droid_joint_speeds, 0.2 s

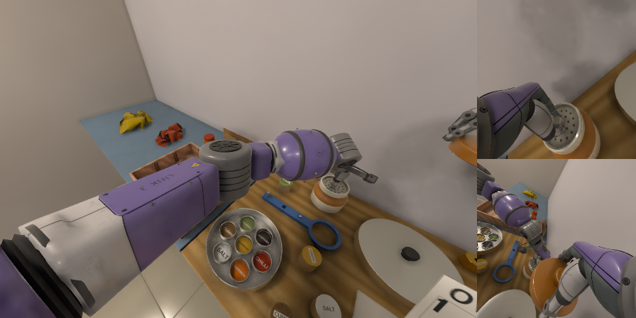R joints 104 61 -42 88 95 -93 -19, 521 -315 1165, 0 0 -100, 71 71 0, 96, tips 14 -11 123, 21 104 125, 4 103 126, -13 99 122. L joints 100 -7 -85 49 51 -52 38, 634 -166 904, 5 -2 -100, -88 47 -5, 4, tips 16 -32 124, 16 -57 126, 7 -45 63, -10 -43 56. Torso joints 436. Base. Head 20 40. Camera 164 29 1329, 72 26 -64, 34 -94 0

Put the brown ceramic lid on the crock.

[0.00, 0.00, 0.00, 0.00, 0.00, 0.00, 0.00, 0.11, 0.000, 0.000, 0.000, 0.000, 0.000, 0.000, 0.000, 0.000, 0.000, 0.000, 0.000, 0.000, -0.04, -0.02, -0.01, -0.05, -0.03, 0.04, -0.01, 1.00, 0.000, 0.000, 0.000, 0.000, 0.000, 0.000, 0.000, 0.000, 0.000, 0.000, 0.000, 0.000, 0.000, 0.000, 0.000, 0.00, 0.00, 0.00]
